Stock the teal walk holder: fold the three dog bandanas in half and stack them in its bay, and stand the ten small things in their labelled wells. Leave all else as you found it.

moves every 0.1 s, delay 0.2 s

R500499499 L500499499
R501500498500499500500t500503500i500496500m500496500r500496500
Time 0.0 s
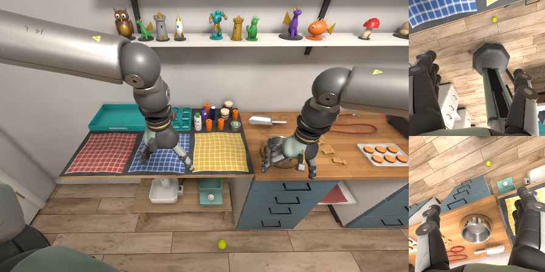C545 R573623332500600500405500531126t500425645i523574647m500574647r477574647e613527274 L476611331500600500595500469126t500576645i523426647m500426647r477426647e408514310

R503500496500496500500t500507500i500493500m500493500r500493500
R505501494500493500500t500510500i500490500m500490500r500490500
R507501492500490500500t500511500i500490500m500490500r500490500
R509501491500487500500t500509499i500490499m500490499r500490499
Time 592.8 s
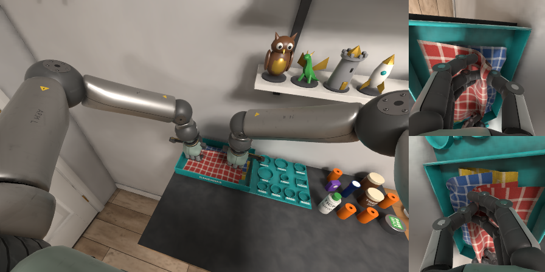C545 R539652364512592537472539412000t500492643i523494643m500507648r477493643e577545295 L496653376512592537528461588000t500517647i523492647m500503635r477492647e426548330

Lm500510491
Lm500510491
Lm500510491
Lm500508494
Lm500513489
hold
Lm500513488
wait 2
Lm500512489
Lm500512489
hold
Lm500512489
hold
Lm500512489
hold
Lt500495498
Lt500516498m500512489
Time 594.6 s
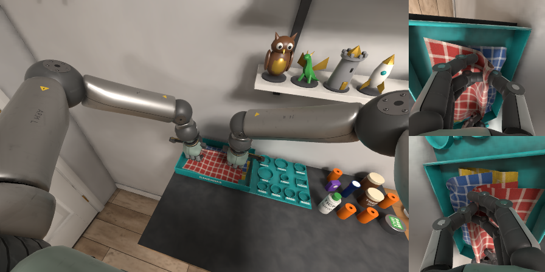C545 R539652364512592537472539412000t500492643i523494643m500507648r477493643e577545295 L496653376512592537528461588000t500519647i523492647m500507630r477492647e426548330

Lt500519499m500512489
Lt500520499m500509490
Lt500517498m500504492
Lm500502494
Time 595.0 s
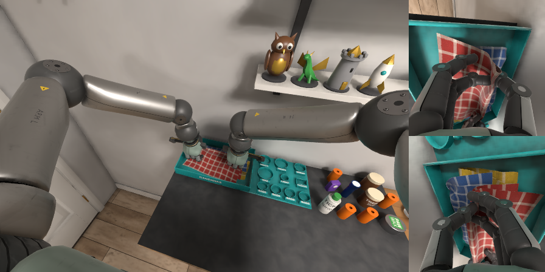C545 R539652364512592537472539412000t500492643i523494643m500507648r477493643e577545295 L496653376512592537528461588000t500529646i523492647m500516622r477492647e426548330

Lt500507499m500501494
Lm500500495
hold
Lm500500498
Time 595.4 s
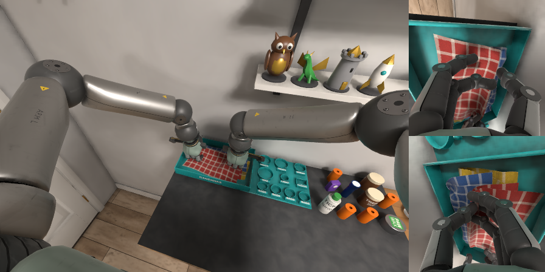C545 R539652364512592537472539412000t500492643i523494643m500507648r477493643e577545295 L496653376512592537528461588007t500545645i523492647m500520613r477492647e426548330

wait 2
Rt500491501
Rt500489502
Rt500489502
Rt500488502
Rt500489501m500493497
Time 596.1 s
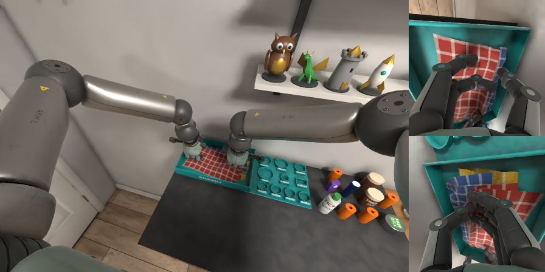C545 R539652364512592537472539412000t500485644i523494643m500502646r477493643e577545295 L496653376512592537528461588008t500545645i523492647m500520610r477492647e426548330

Rt500489501
Rt500489500
Rt500489500
Rt500489500
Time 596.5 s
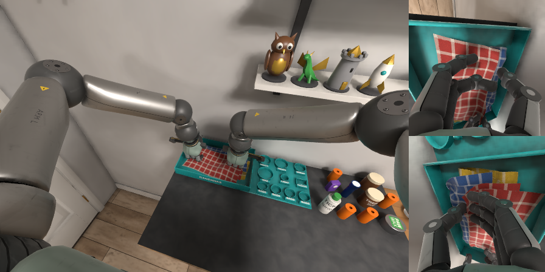C545 R539652364512592537472539412003t500473646i523494643m500494643r477493643e577545295 L496653376512592537528461588008t500545645i523492647m500520610r477492647e426548330

Rt500489499
hold
hold
R501498498500500501500 L501497499499500500500
